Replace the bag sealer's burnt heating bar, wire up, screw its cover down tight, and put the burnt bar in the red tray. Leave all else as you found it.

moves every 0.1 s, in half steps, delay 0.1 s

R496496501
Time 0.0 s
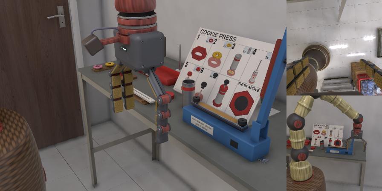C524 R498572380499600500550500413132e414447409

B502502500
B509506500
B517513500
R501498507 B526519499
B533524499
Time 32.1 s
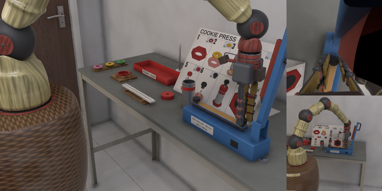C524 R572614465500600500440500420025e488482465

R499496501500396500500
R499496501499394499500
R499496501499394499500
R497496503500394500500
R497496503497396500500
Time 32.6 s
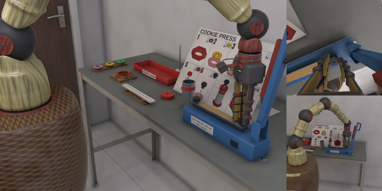C524 R573614465500600500530500405025e488482465

R497496503499396499500
R496496501500394500500
R496496501500398500510
R496496501499416499508
R496496501499438499500
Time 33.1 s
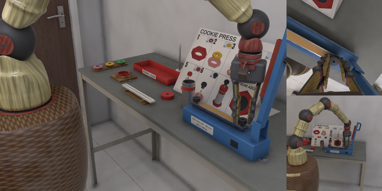C524 R573614465500600500594500466025e488482465

R496496501500466500500
hold
hold
hold
hold
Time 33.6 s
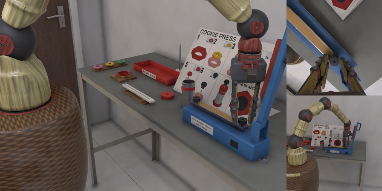C524 R572614465500600500599500486033e488481465

hold
R497496500500534500500
R497496500500568500500
R497496500500590500500
R499496501500600500500
R499496501500604500500
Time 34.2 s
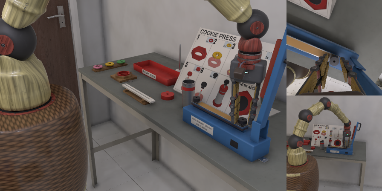C524 R573614465500600500581500441033e488482465

R497496503500606500500
R496496501500606500500
R497496500501604499500
R497496500501604499500
R497496500500606500500
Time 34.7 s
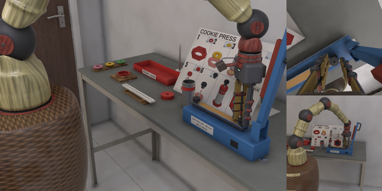C524 R573614465500600500500500400033e488482465

R497496500500606500500
R499496501500604500500
R496496501500604500500
R496496501500606500500
R497496500501606499500
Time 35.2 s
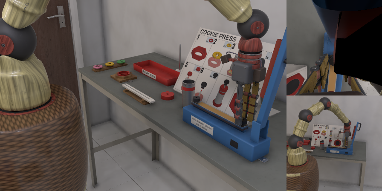C524 R573614465500600500419500441033e488482465

R497496500501604499500
R497496500500604500500
R497496503500606500500
R499496501500606500500
R497496500500604500500
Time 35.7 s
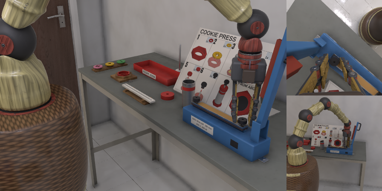C524 R573614465500600500405500532033e488482465

R497496500500604500500
R496496501501602499483
R497496503500584497500
R497496500499562499500
R499496501500534500500
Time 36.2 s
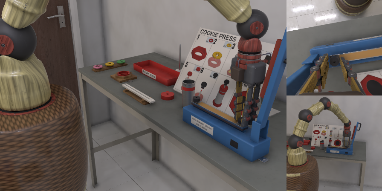C524 R573614465500600500461500592030e488481465

R497496500500506500500
R497496500500468500500
R499496501500434500500
R499496501500410500500
R499496501500400500500
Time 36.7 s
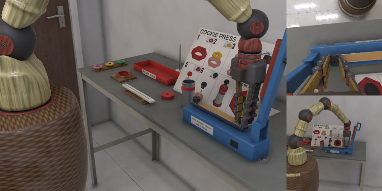C524 R572614465500600500442500582025e488482465

R497496500500396500500
R497496500499396499500
R497496500499394499500
R497496500500394500500
R497496500500394500500
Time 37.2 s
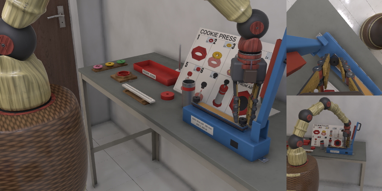C524 R573614465500600500400500502025e488481465

R497496500499396499500
R496496501499396499500
R496496501497394500500
R496496501497394500500
R497496500500394500500
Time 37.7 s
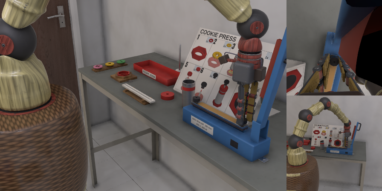C524 R573614465500600500440500420025e488481465

R497496500500394500500
R497496500499394501500
R497496500497396500500
R497496500499396499500
R497496500499394499500
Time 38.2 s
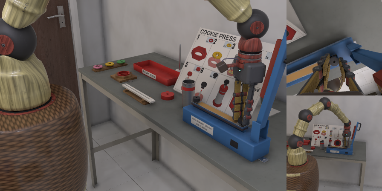C524 R573614465500600500529500404025e488481465

R497496500497394500500
R497496500497394500500
R497496500499398499510
R497496500499416499508
R497496500497438500500
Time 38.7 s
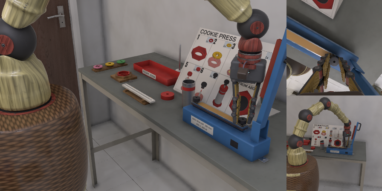C524 R573614465500600501594500466025e488481465

R497496500497466500500
R497496500499488499500
hold
hold
hold
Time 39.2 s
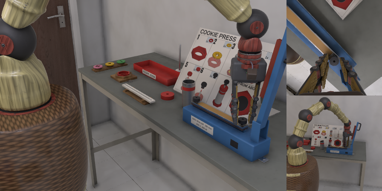C524 R573614465500600500599500487033e488481465

hold
Re517502501
hold
hold
R496498501500534500500
R496496501500568500500
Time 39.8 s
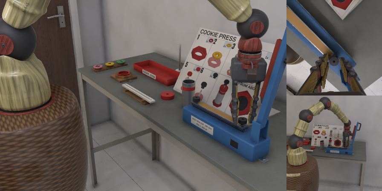C524 R573614465500600500599500485033e488481465

R497496500500590500500
R497496500501598499500
R497498500501602499500
R497496500500604500500
R499496501500604500500
